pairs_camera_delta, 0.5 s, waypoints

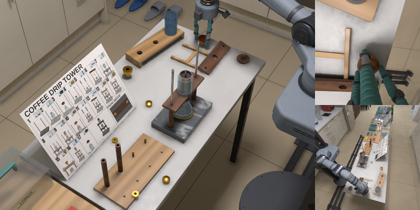R 211 -304 2056, 0 67 75, -31 -71 63, 52. Base. Camera 1369, 0 -67 -74

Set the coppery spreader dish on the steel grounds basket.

position x=-54 y=+54 z=-178 rotation rx=+0.0 ry=+0.0 rz=+0.0 grip=-4 | base forward=+0 left=+0 turn_left=+0.0
